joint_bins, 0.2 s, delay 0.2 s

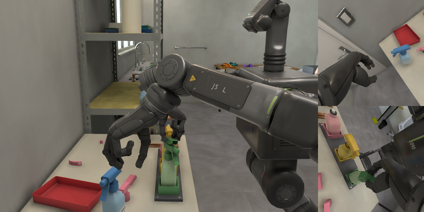R joints 98 15 -88 98 120 -102 -126, 337 -10 211, 12 22 -97, -85 -48 -21, 19, tips 15 29 124, 23 63 126, 7 63 125, -10 42 56, -22 42 51. L joints 137 76 -117 122 81 -73 47, 428 329 291, 0 0 -100, -100 0 0, 27, tips 15 -26 125, 24 -68 126, 6 -68 125, -10 -41 66, -21 -39 59. Torso joints 294. Base. Camera 347 860 564, 3 -96 -26, -100 -3 0

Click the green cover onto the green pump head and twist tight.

131 118 117 117 134 124 129 12 128 128 128 128 128 128 128 128 128 128 128 128 128 128 128 127 128 127 128 127 129 129 71 128 128 128 128 128 128 128 128 128 128 128 128 128 128 128 130 128 128 128
